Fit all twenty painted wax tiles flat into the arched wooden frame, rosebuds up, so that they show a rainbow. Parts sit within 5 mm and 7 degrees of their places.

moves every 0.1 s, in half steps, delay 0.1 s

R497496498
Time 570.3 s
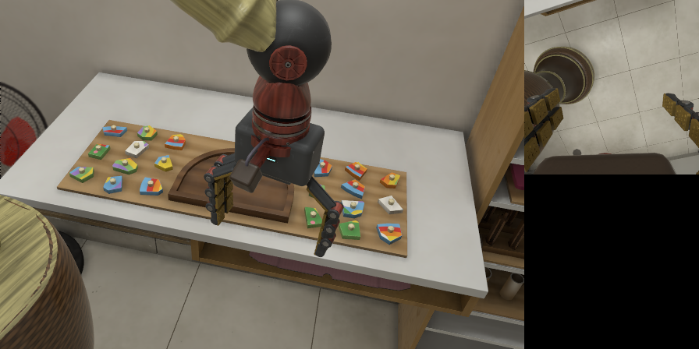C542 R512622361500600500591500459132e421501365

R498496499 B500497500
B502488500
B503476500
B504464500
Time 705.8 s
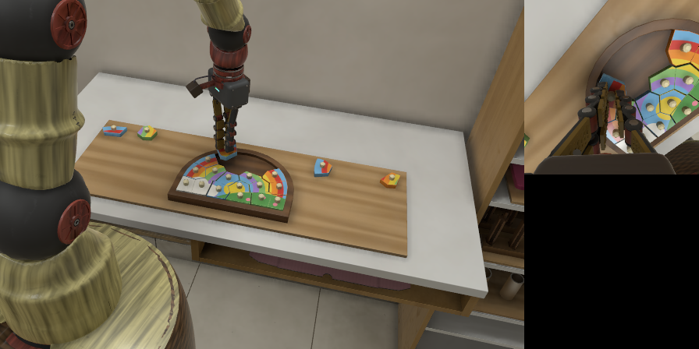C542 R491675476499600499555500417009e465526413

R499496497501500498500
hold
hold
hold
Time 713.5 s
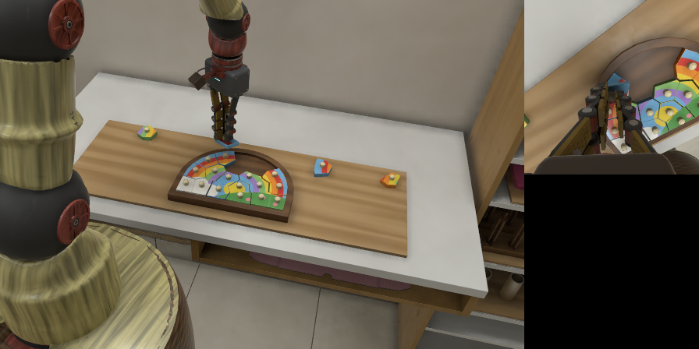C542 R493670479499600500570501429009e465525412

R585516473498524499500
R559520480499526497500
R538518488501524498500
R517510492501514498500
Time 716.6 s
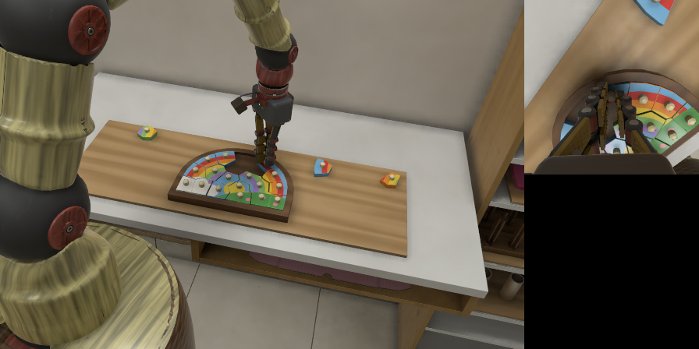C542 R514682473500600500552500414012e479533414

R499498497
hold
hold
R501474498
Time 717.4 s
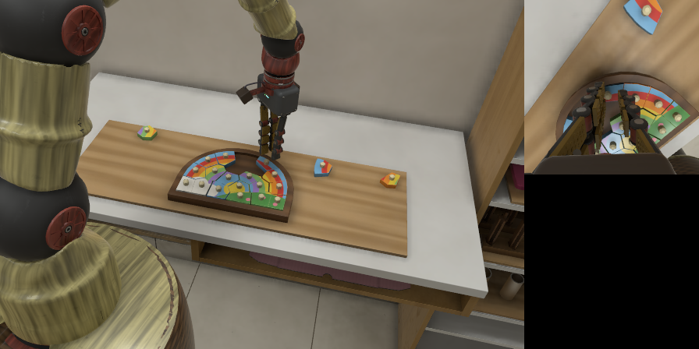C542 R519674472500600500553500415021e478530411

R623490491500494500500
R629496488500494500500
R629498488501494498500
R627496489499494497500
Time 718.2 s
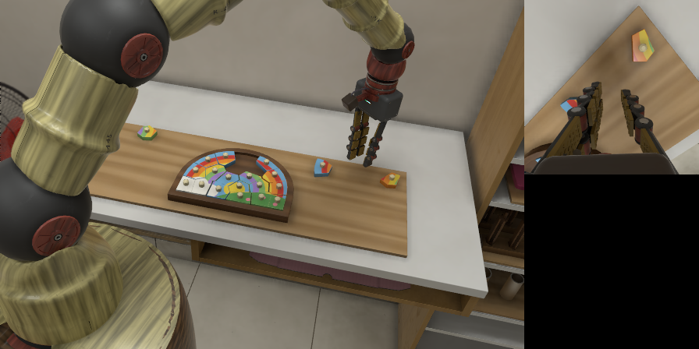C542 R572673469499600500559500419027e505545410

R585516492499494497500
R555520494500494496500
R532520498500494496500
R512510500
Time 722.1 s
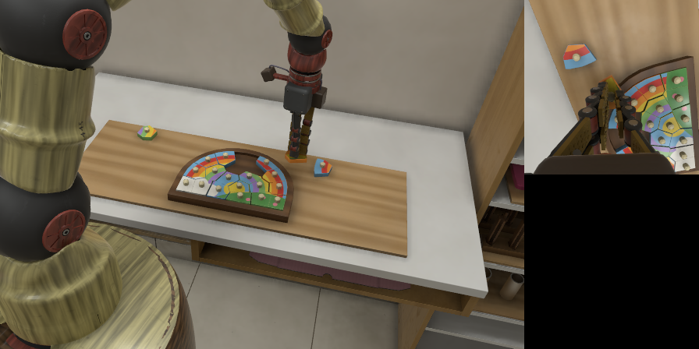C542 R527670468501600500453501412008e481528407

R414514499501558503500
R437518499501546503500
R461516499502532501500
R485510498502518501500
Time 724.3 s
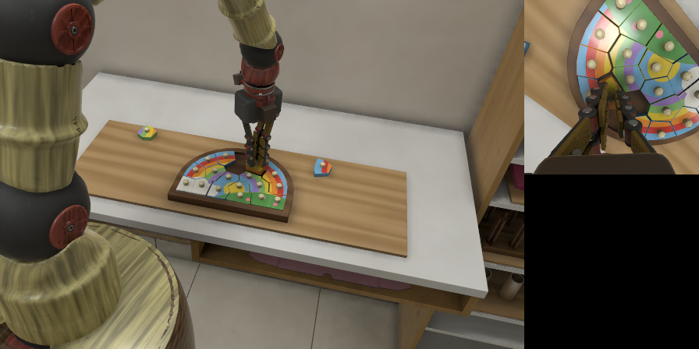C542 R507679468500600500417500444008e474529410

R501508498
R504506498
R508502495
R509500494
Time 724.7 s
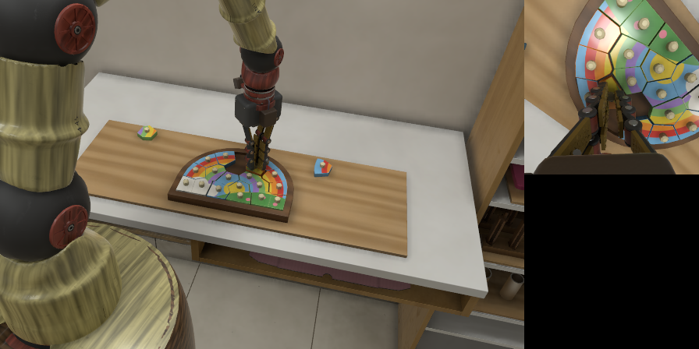C542 R508681468500600500417500444008e475530411

hold
hold
R499498497498500499510
hold
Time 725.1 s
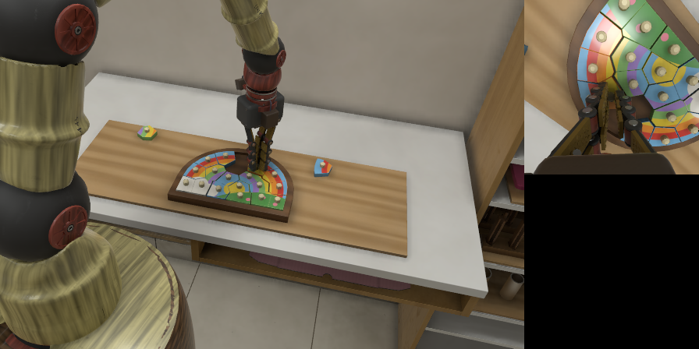C542 R509682468500600500417500445008e475530411

hold
R501496498
hold
hold
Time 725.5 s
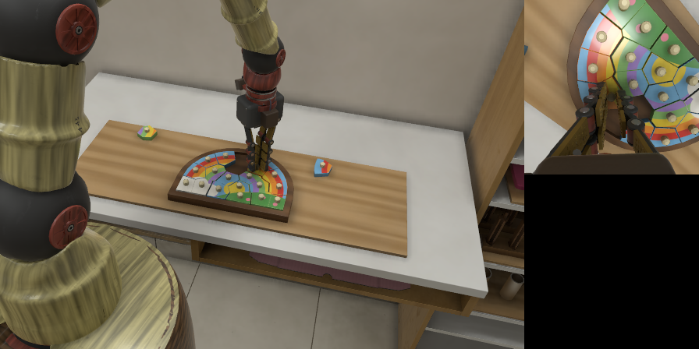C542 R509682468500600500417500445017e475530411

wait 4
R499498497
R498498496
hold
hold
hold
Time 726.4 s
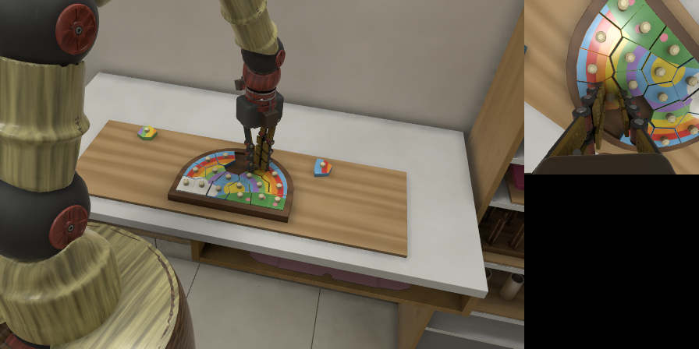C542 R508682468500600500417500445019e475530411

R501476498
R494458501500498500509
R470452514502492501500
R438464528500486500500
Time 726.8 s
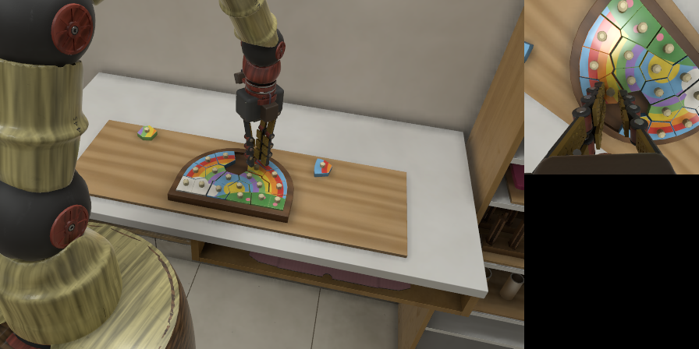C542 R507676468500600500417500444019e474528409

R415478539500482500500
R404490544500482500500
R402498545499482502500
R402498545499482502500
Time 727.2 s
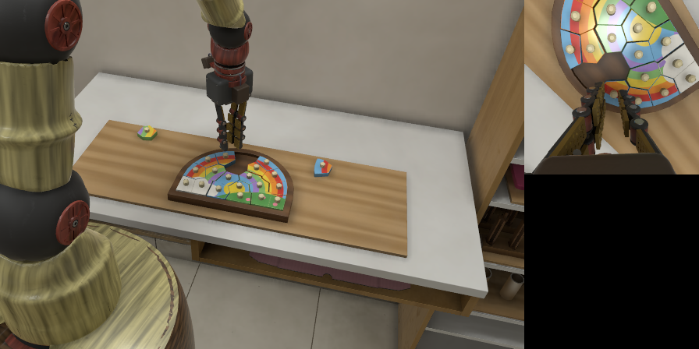C542 R490673477501600500425501434020e465525411

R402498545501480503500
R403496546502480501500
R404496544502482501500
R403498543501482503500
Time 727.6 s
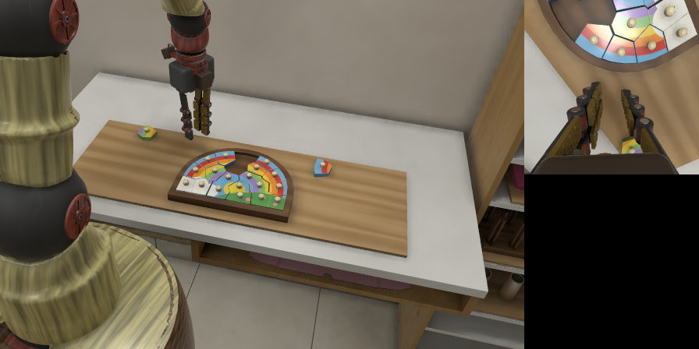C542 R469673487501600499435500424028e455527416

R403500546501482503500
R406504545502482501500
R414512541502482501500
R426518532501482503500
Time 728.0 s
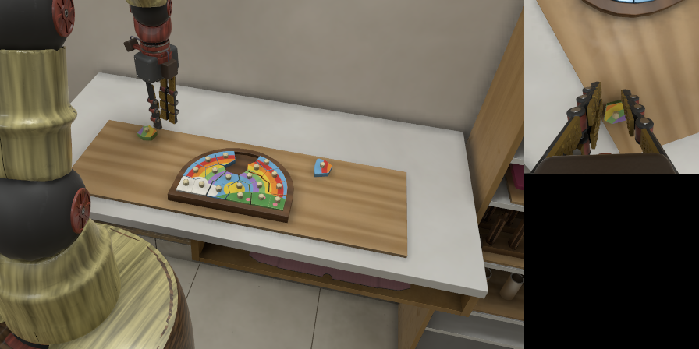C542 R448674497501600499446500416028e445530422

R449520522501482503500
R468520513501482503500
R488512504502488501500
hold
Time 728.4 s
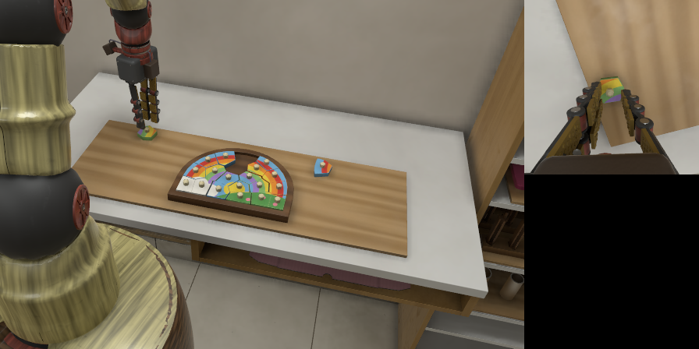C542 R438679502501600499457499410028e439535428

hold
hold
hold
hold
R501514498
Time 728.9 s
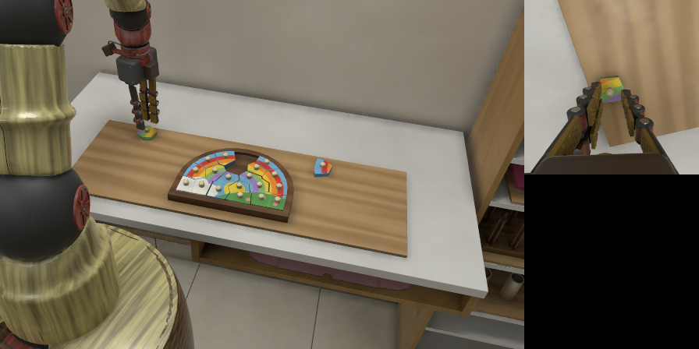C542 R438679502501600500458500409028e439535428

R501530498502500501472
R501530498
R501514498
hold
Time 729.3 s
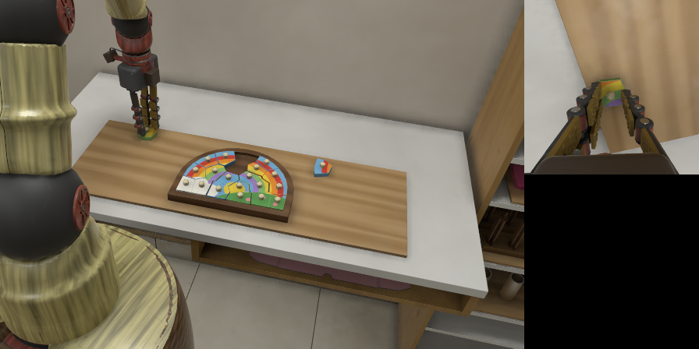C542 R438684502500600500458500409028e439538430

R500498496
hold
hold
R501496498
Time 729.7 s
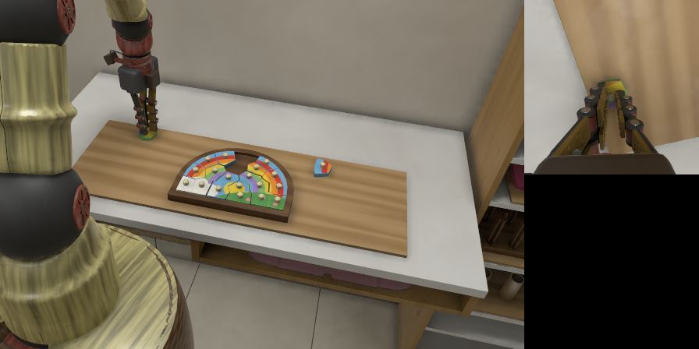C542 R438685502500600500458500409010e439538430

hold
hold
hold
hold
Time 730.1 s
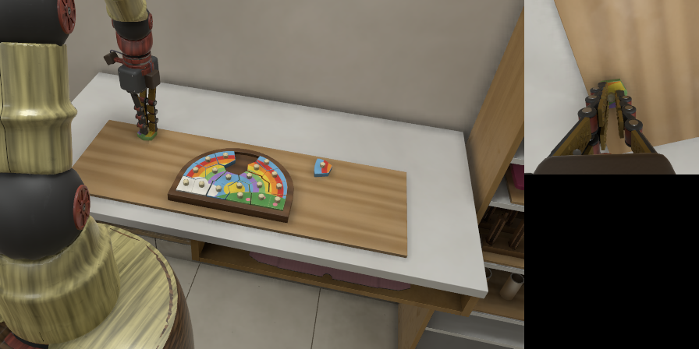C542 R438685502500600500458500409009e439538430

R502496497
hold
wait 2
R501466498
R506438494500498500500
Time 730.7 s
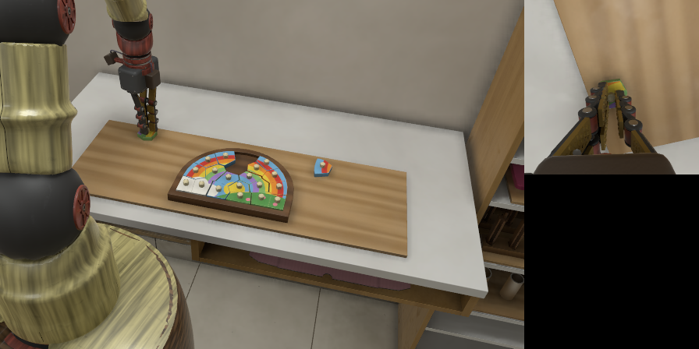C542 R438685502500600500458500409009e439538430

R533426481500484500500
R563438459497466501500
R585458449499450502500
R595480446499438502500
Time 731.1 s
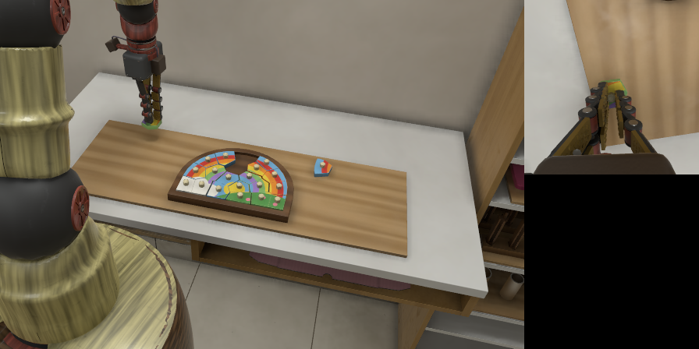C542 R444673498500600500469500405009e442530422

R596494444498432499500
R596496444499430497500
R596496444499430497500
R597496442498430499500
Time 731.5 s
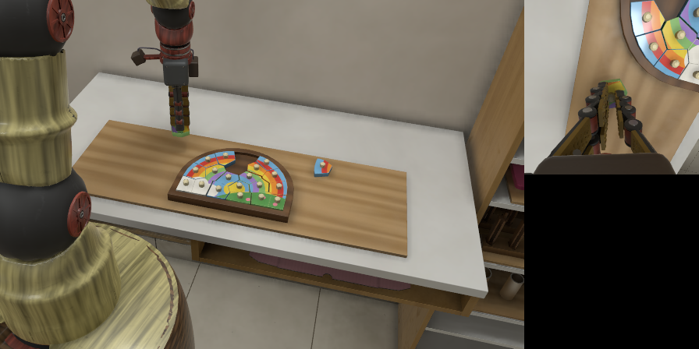C542 R464670487499600501516501401009e452525415

R597500442498430499500
R596504444500430500500
R588508449501434498500
R575514455499440497500
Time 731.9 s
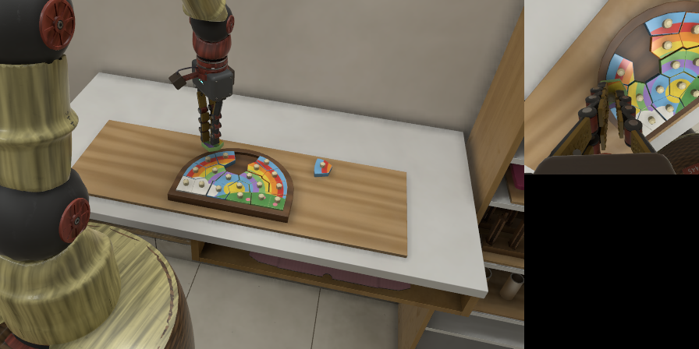C542 R485671475499600500563501422009e461523409

R553518467499452497500
R533518481498468499500
R515510491498484499500
R505502496501494498500
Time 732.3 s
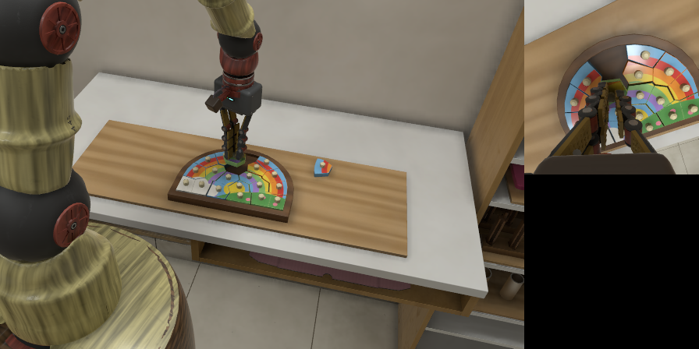C542 R497675468499600500586501448009e468525408

R499496497
hold
hold
hold
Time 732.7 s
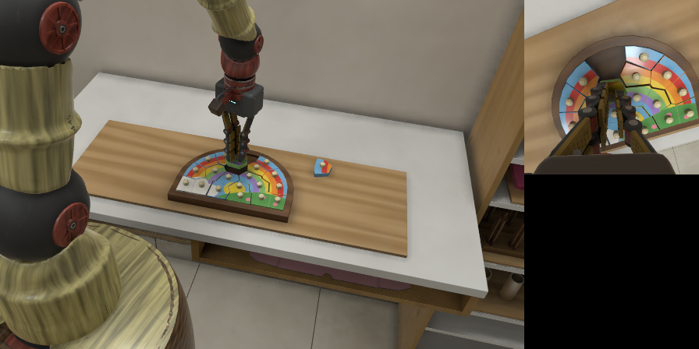C542 R497675468500600500587500451009e468525408

R500498500
R500498500
hold
R501498498
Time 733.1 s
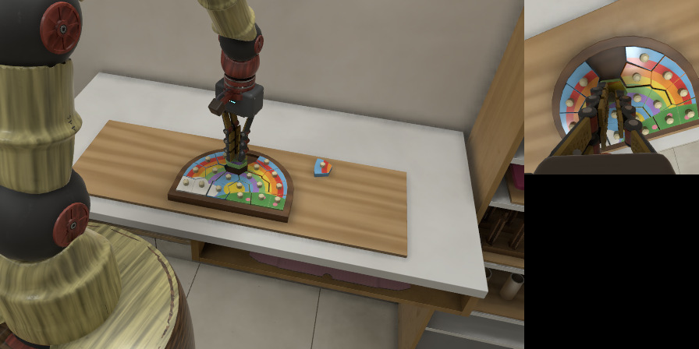C542 R497675468500600500587500451009e468525408

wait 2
R499500497
R499504497
R499508497
R500508500500502500500
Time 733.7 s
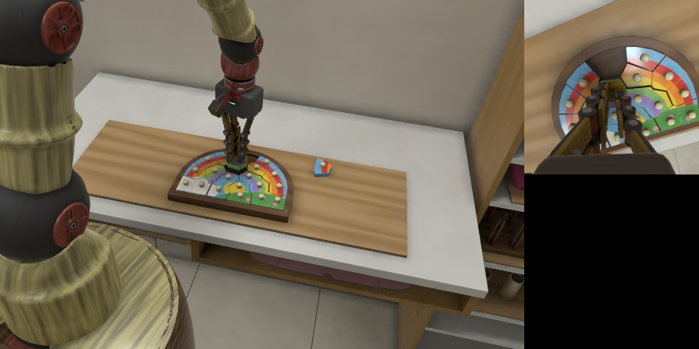C542 R497677468500600500587500451009e468526409

R500508500
R499508497
R500510496
R500508496
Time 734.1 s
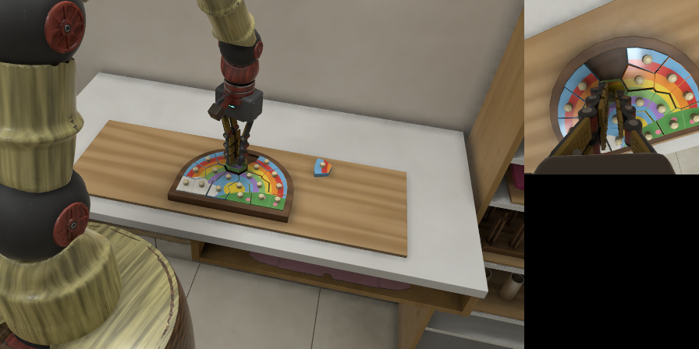C542 R497679469500600500587500450009e469527410

R501508498
R501508498
R499506497
R498502496
